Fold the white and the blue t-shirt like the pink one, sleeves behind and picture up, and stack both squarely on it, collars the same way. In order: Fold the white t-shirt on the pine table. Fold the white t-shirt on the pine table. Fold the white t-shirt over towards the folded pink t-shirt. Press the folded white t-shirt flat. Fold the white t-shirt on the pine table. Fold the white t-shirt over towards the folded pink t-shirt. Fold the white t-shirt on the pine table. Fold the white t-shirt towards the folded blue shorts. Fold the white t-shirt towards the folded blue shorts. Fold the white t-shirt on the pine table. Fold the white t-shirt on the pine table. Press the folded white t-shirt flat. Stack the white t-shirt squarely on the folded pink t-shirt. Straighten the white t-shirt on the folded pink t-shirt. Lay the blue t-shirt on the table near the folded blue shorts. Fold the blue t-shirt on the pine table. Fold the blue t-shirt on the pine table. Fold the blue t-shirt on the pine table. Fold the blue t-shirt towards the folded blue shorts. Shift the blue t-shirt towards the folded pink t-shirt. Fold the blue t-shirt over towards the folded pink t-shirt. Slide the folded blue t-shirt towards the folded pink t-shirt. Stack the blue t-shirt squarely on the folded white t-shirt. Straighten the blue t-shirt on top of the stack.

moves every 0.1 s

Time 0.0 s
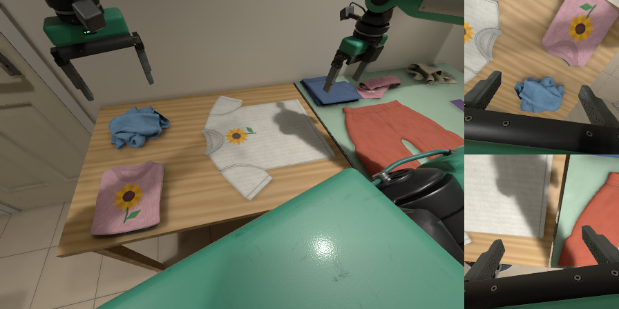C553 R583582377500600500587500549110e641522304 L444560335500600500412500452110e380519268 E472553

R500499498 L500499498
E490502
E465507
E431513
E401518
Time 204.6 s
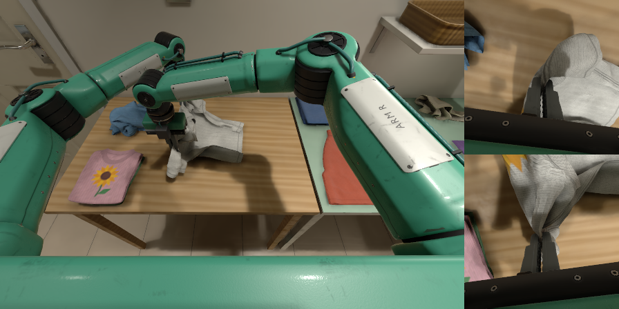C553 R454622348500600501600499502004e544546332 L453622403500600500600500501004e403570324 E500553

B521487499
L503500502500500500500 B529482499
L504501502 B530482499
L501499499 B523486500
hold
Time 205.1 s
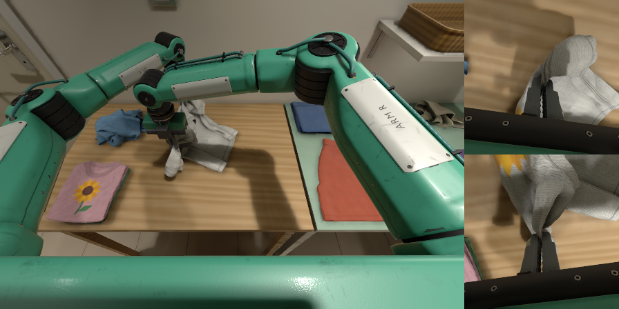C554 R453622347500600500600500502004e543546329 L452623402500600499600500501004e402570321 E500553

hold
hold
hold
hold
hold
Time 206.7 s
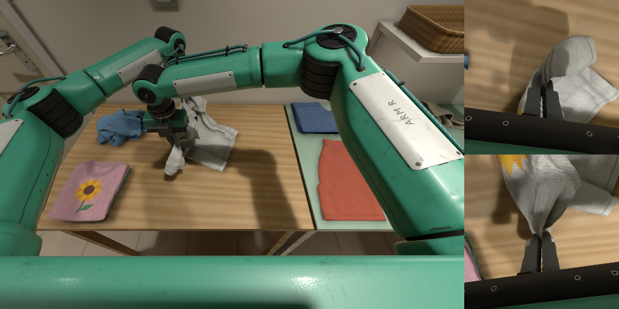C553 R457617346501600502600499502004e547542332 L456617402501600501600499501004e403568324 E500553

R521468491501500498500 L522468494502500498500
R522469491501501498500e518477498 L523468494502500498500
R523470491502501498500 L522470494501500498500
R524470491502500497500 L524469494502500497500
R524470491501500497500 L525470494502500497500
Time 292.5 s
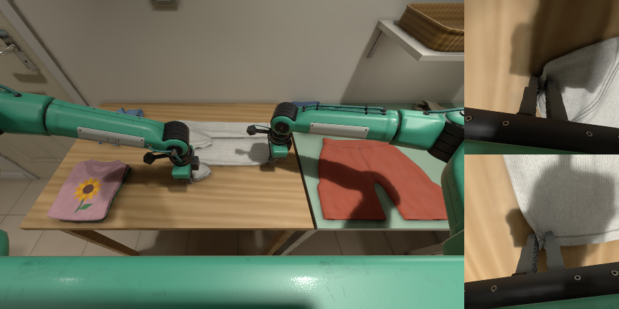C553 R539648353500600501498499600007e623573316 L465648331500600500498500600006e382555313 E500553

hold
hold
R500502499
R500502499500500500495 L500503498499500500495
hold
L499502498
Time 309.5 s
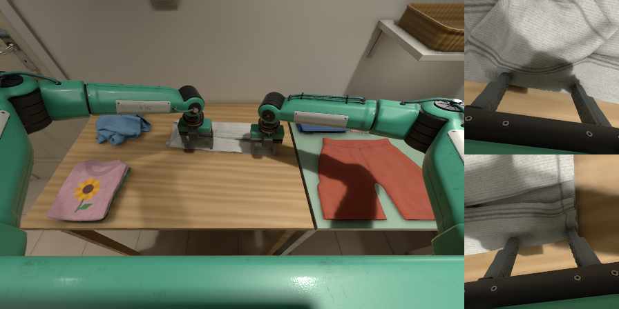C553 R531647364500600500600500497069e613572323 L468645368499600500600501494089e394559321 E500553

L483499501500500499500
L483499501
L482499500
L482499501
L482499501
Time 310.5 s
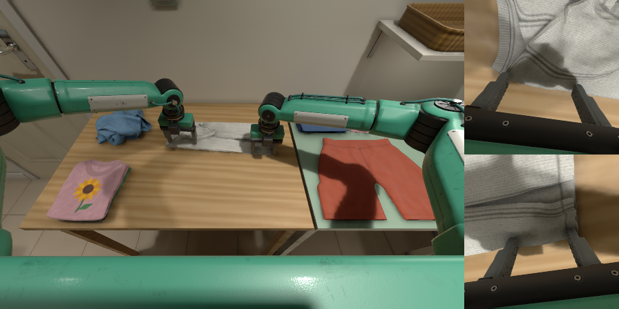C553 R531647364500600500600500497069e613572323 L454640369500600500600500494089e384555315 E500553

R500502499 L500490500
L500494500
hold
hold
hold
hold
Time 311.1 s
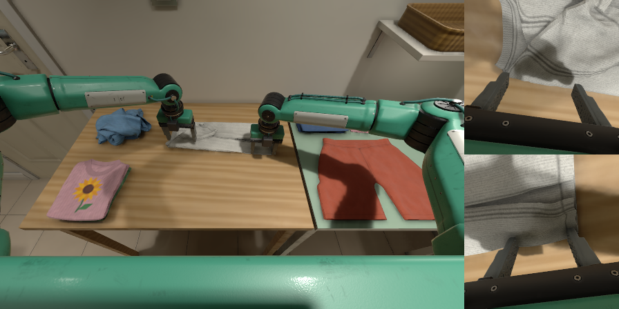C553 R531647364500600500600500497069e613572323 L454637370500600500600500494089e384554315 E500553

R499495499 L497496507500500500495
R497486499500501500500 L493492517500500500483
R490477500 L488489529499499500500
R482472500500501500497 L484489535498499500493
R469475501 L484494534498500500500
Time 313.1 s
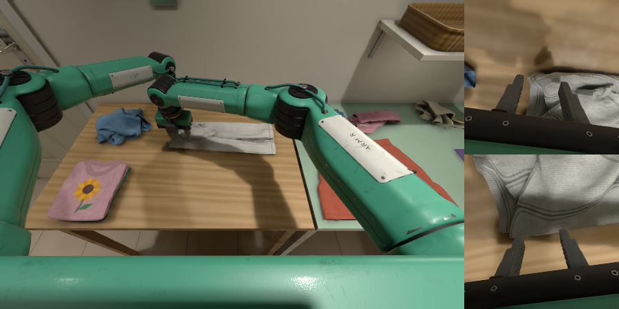C553 R450636368501600506600499495050e539569330 L442637400500600493600499495050e399559323 E500553

R464508504e454505483 L501502500
R476507503502501501500 L501501500
R489503502
L501499499
R501499499
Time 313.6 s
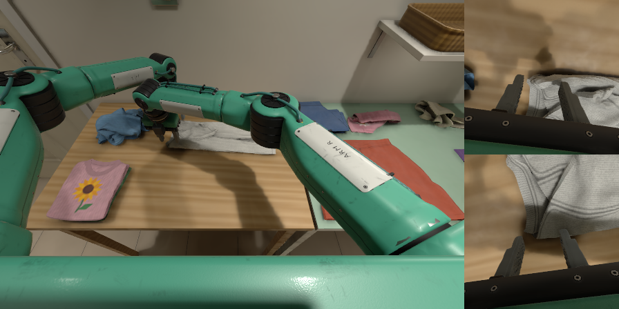C553 R441639370500600508600500494050e525571325 L442638400500600493600499495050e400560323 E500553

hold
hold
hold
R502499499
L502498498
R502499499
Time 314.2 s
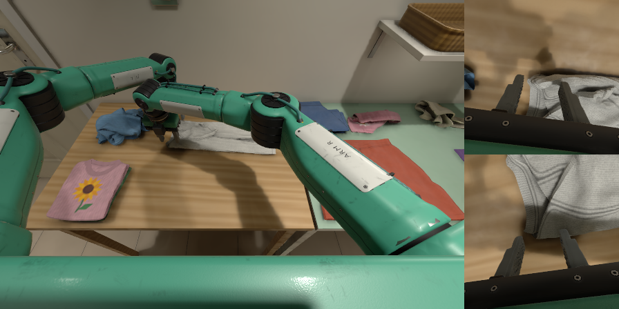C553 R441639370500600508600500494050e525571325 L443638400500600493600499495050e400560323 E500553

hold
L501499499
hold
R500502499500499500500 L501503498500499501496
R497507500500497500500 L500510496500497501500
R496512500 L499516495
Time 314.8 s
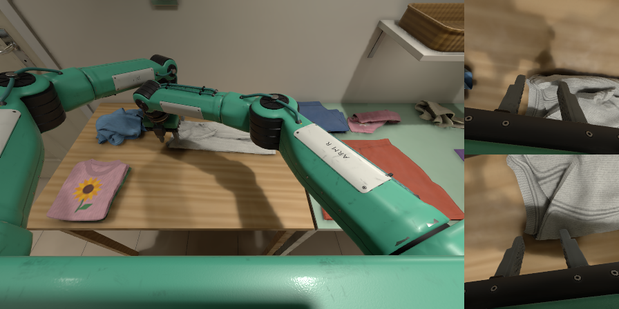C553 R441641370500600508600500496050e524572324 L443640399500600493600500497046e400561323 E500553

R497515500501499500500 L499517496500499500500
R499512499 L500513497
R501505498
hold
hold
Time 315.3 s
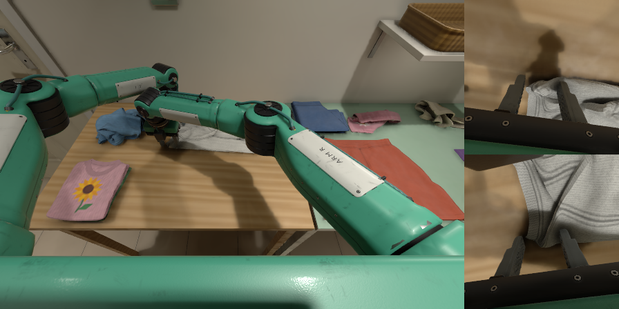C553 R440646370500600509600500497050e522575323 L442646398500600493600500498046e400564323 E500553

hold
R501499500 L501500499
R501500499 L501501499
R501501499 L501502498
R501502499 L501502498
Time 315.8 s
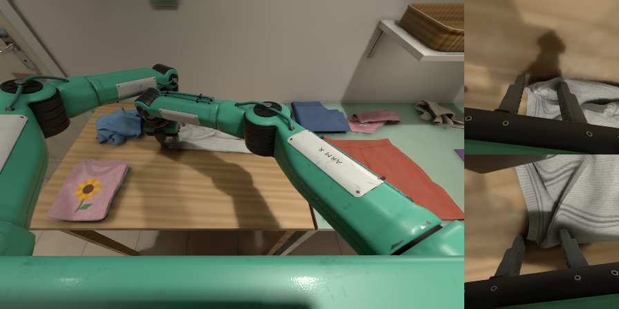C553 R440646370500600509600500497050e522575322 L442646398500600493600500498046e400564323 E500553

R501502499 L501502499
R501502499 L501502499
hold
L500502499
R501502499
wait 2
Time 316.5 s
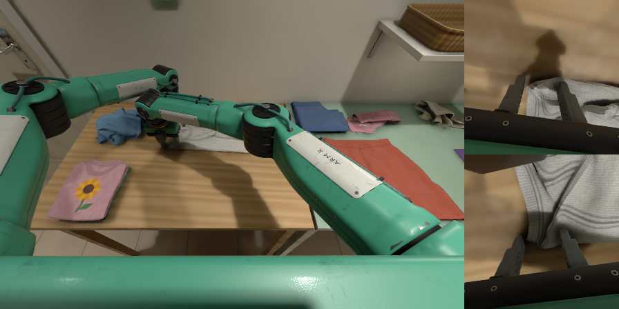C553 R440647370501600509600500497050e521576322 L442647399500600493600500498046e400565323 E500553

hold
R501501499500500501492 L500502498500499501494
hold
L500502499
hold
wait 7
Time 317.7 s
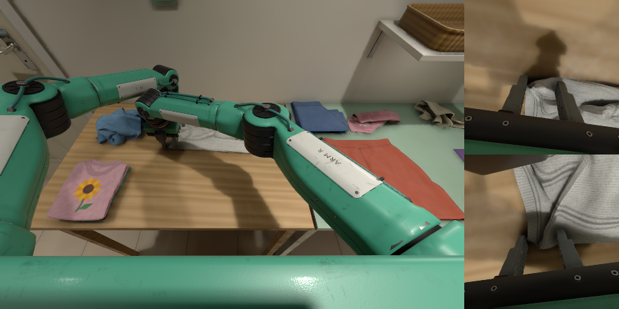C553 R440647370500600509600500497042e521576322 L442647399500600493600500499040e400565323 E500553

R501494499503500502506 L500493499498500500506
R501489498505500504500 L500488500496500500500
R502490498504500504500 L501489500
hold
hold
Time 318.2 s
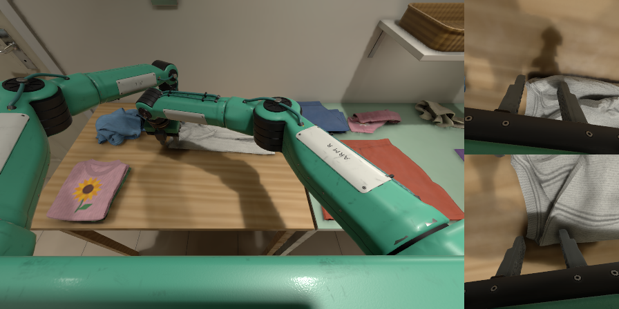C553 R440644370496599514600504497048e527574325 L442644398500599490600500499046e401563324 E500553

hold
hold
L501499499
hold
R501499499
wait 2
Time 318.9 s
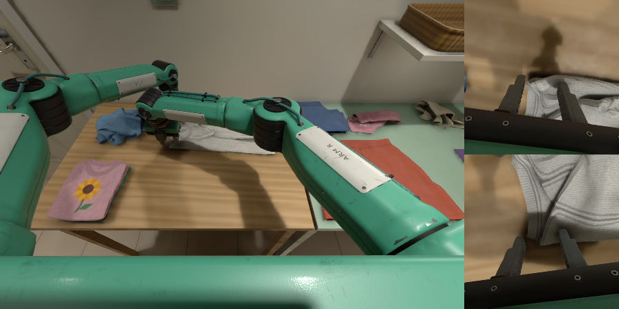C553 R440644370496599514600504497048e527574325 L442644399500599490600500499046e401563324 E500553

R502499499 L502499499 B500501500
R504499499 L503499499 B500502500
R506499500 L505499499 B500504500
R507499500 L507499500 B499506500
R509499500 L509499500 B499508500
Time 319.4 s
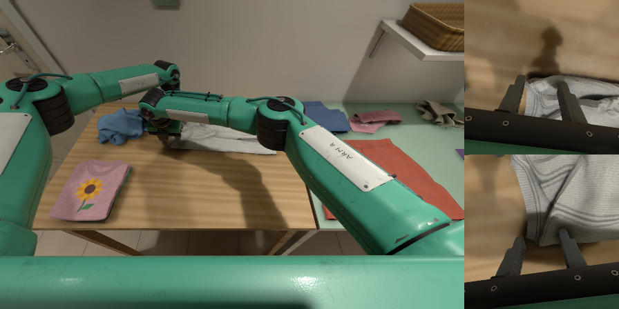C553 R442644370496599514600504497048e529574326 L444644399500599490600500499046e403564324 E500553

R510498499 L510498500 B499510500
R512498499 L511498500 B499511500
R513499500 L512499500 B499512499
R514499500 L514499500 B499513499
R516499501 L516498500 B499514500
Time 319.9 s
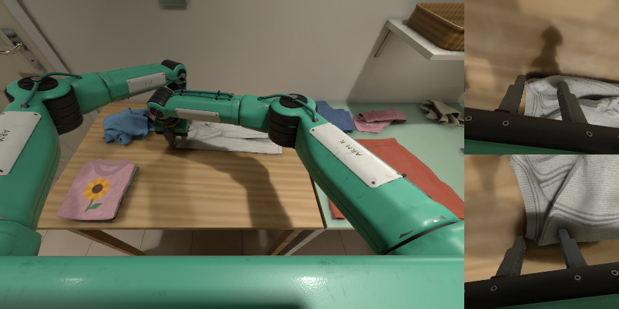C553 R448644371496599514600504497048e537574328 L451644400500599490600500499046e407564326 E500553

R516499500 L516499500 B498515500
R517499500e513498505 L516499500 B498516500
R517499500 L517499500 B498517499
R518499501 L517498501 B499517500
R518499501 L518499501 B499516500
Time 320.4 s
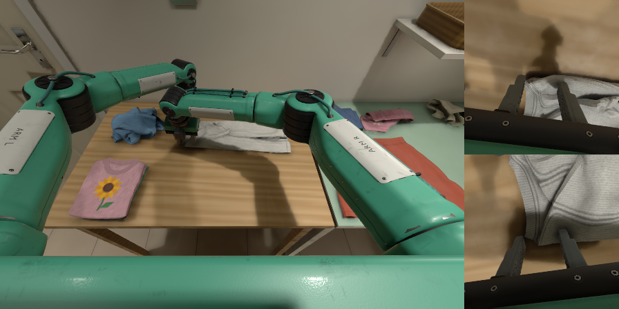C553 R457644372496599514600504497048e546573331 L459643401500599490600500499046e414564328 E500553

R517499500 L517499501 B499516500
R517499500 L517499500 B498516499
R517498500 L516498500 B498516499
R516498500 L515499500 B498515500
R515499501 L515499500 B499515500
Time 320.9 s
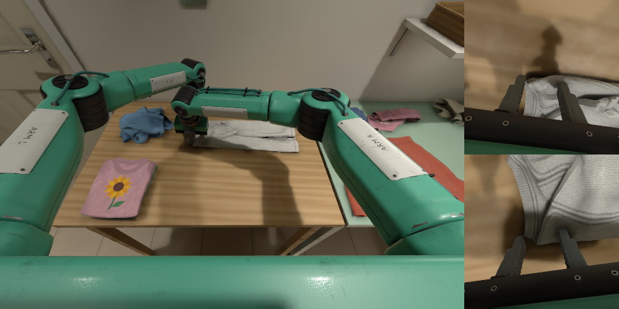C553 R465643373496599514600504497048e554573333 L467644402500599490600500499046e420565330 E500553

R514500501 L514499500 B499513500
R513499500 L513499500 B499512499
R511499499e508497501 L511499500 B499511500
R510498500 L511498499 B499509500
R508499500 L507499499 B499507500
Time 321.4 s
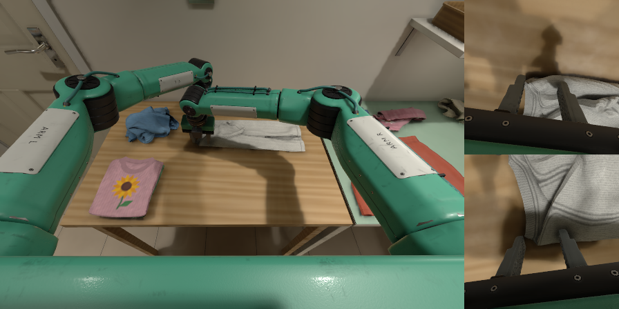C553 R471643374496599514600504497048e560572334 L473644402500599489600499499046e425566331 E500553

R507500499 L506499499 B499506500
R505499499 L505499499 B500505500
R503499499 L503499499
hold
hold
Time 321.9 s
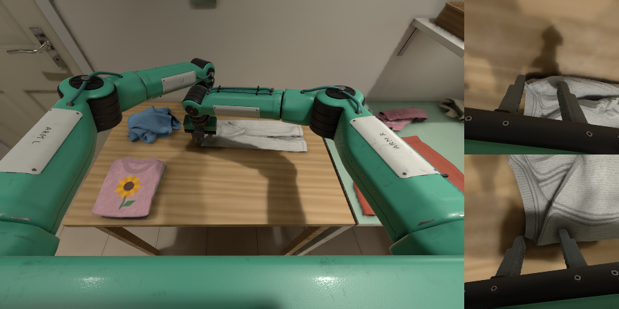C553 R472644373496599514600504497048e561572333 L475644402500599489600500499046e426566331 E500553

hold
L500498499
hold
hold
R499501499499500497500 L499501498501500498500
R497503499498500493500 L497503498501500495500
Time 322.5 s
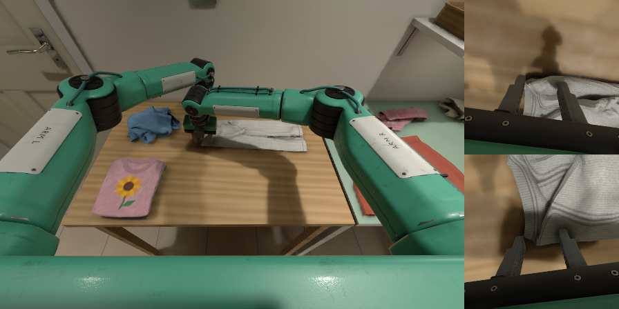C553 R472644373498599513600503497048e560572333 L474644402501599490600499499046e425566331 E500553

R494505499498500491500 L495504498501499494500
R495504499498500492500 L495504498501499494500
R498502499
hold
R502499499500500500500
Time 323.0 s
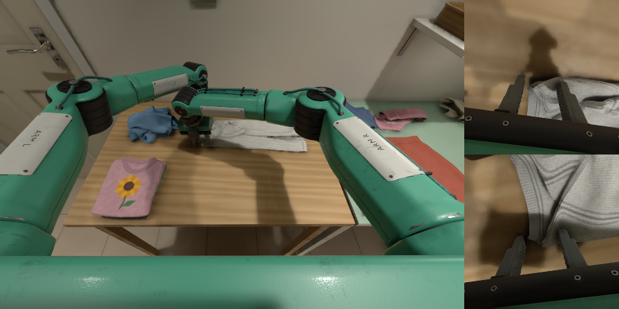C553 R471646373508599511600492497048e551573332 L473646402509599491600491499046e420568329 E500553

hold
hold
R500499499
R500500499 L500500499
R501501499 L501502498
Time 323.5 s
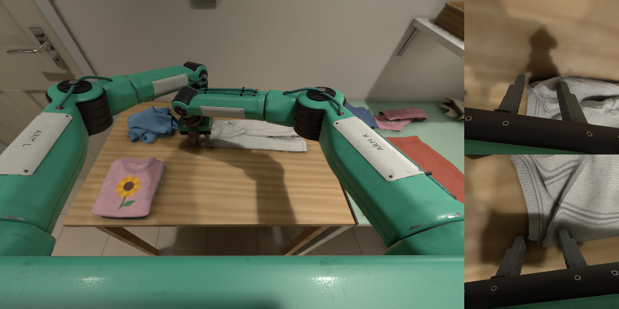C553 R470646373508599510600492497048e551573332 L473646402509599491600491499046e420568329 E500553

R501502499 L501503498
R501502500 L501502498
R501502500 L501502499
L501503499
hold
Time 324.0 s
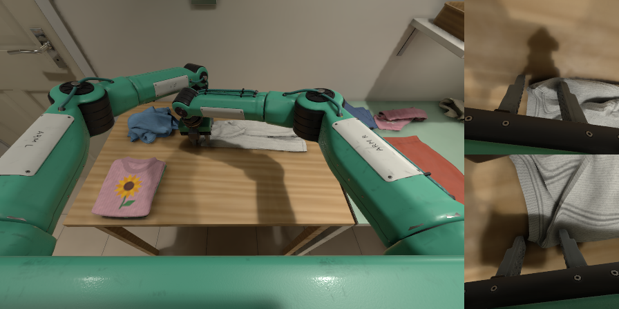C553 R470647374508599511600492497048e551573333 L473647402509599491600491499046e420569330 E500553

R501502500
hold
hold
hold
R501502500500501499494 L500503499500500499494
hold
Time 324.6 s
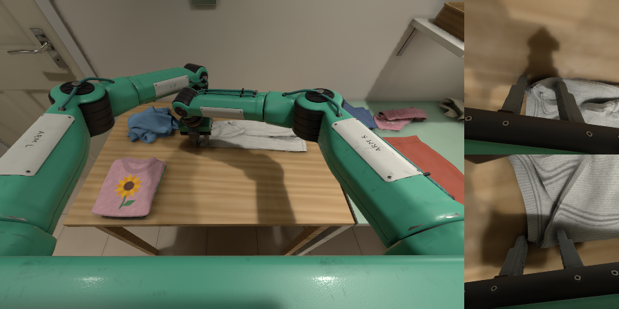C553 R470647374508599510600492496042e550574333 L473647402509599492600491500040e421569330 E500553

hold
hold
R502502500500500500494 L501502499500501500495
hold
L501502499500500500497
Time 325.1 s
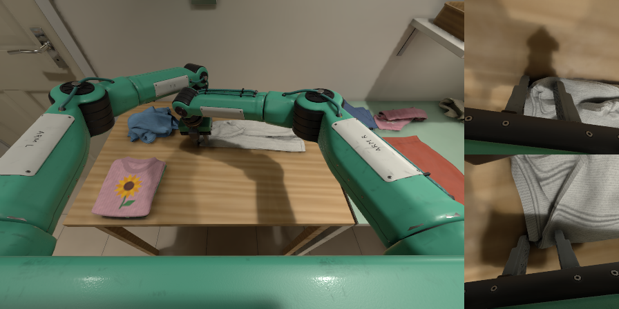C553 R470647374508599510600492497036e551574333 L473647402509599491600491499032e421569330 E500553

hold
hold
hold
R501501499501500500494 L501503498500500500497
hold
R501502499 L500502499500500500497
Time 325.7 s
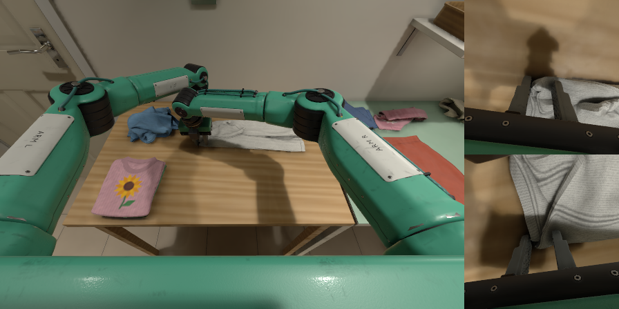C553 R470647374508599511600492496030e551573333 L473647402509599492600491499027e420569330 E500553

hold
hold
L500503498
R501502499500500500494 L500503498500500501497
hold
L499502499500500501497
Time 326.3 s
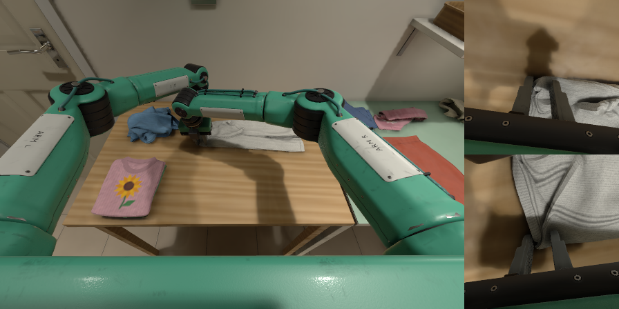C553 R471647374509599511600491496025e551573333 L473647402509599492600491499024e420569330 E500553

R500502499
R500502499500500500493 L499503499500500500496
hold
R500502499
hold
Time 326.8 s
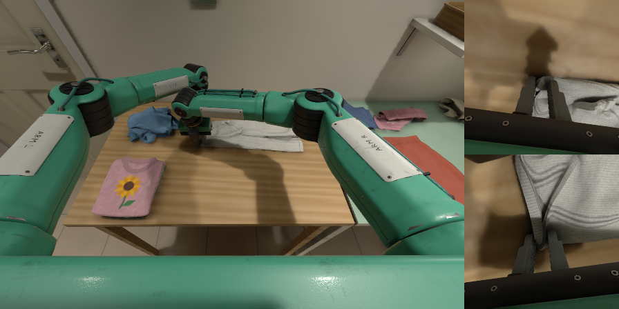C553 R471647374509599511600491496019e550573333 L473647402510599492600490499018e420569330 E500553

R500502499499500501493 L499503498500500501494
hold
L499503499
R500502499
R500502499500500500495 L499503499500500501495
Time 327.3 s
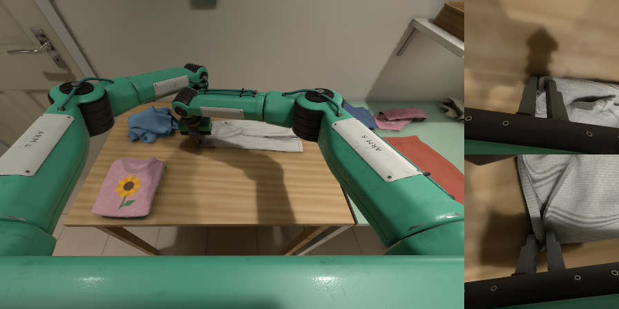C553 R471647374509599510600492496013e550573333 L473647402509599492600490499013e420569330 E500553

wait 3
R500502499
L499502498
hold
L499503499
hold
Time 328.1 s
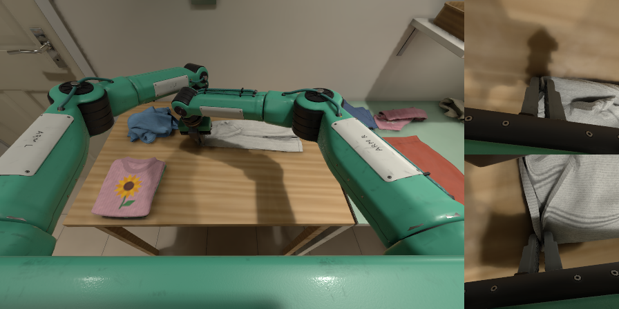C553 R470647374509599510600491496008e550573333 L473647402509599492600491499009e420569330 E500553

hold
hold
hold
hold
hold
hold
hold
hold
hold
hold
hold
hold
hold
hold
hold
hold
hold
hold
L499502499
hold
L499503499
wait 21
L499502499
hold
L499503498
hold
R500501498
hold
hold
hold
hold
hold
hold
hold
R501497499500499501500 L500497499499500501500
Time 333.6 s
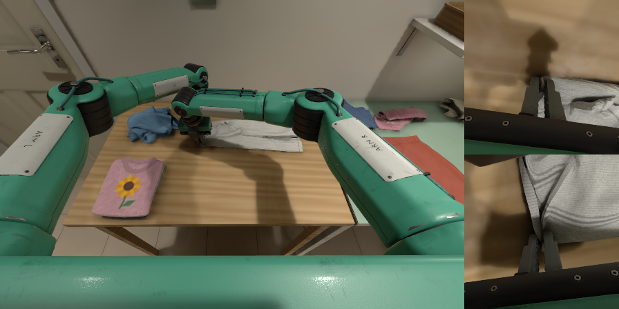C553 R470646374509599510600491496008e550573333 L473647402509599492600491499009e420569330 E500553

R502491498500499502500 L500491499499500502500
R504483498500499503500 L502483499500500502500
R505477498500500503495 L503476499500500503495
R506474498501500503500 L504472499500500503500
R506474498500500504500 L506473499500500503500
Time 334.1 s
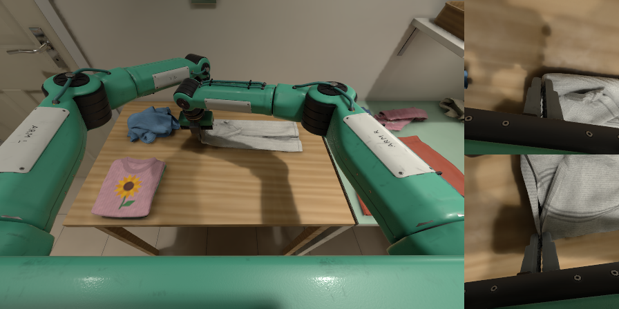C553 R472638373504599511600496497004e556569334 L474638402505599491600495499004e421563330 E500553

R507474499500500504500 L506474500500500503500
R508476499500500503500e513488502 L506476500500500503500
R507480499 L506480500500500503500
R505485498500500501500 L505485499
R502492498 L502491499
